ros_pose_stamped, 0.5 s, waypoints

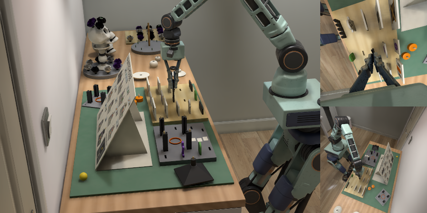R 456 -243 110, 0 -1 -100, 100 5 0, 5. Base. Camera 637 1653 918, -6 -90 -43, -100 8 -4
pose: {position: {x: 0.4559, y: -0.2433, z: 0.1100}, orientation: {x: 0.688, y: 0.726, z: -0.001, w: 0.003}}
gripper: {position: 0.0050}
base: {forward: 0.0000, left: 0.0000, turn_left: 0.000}

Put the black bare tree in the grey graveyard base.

pose: {position: {x: 0.4785, y: -0.1074, z: 0.2444}, orientation: {x: 0.692, y: 0.722, z: 0.000, w: 0.004}}
gripper: {position: 0.0000}
base: {forward: -0.0001, left: 0.0001, turn_left: 0.000}
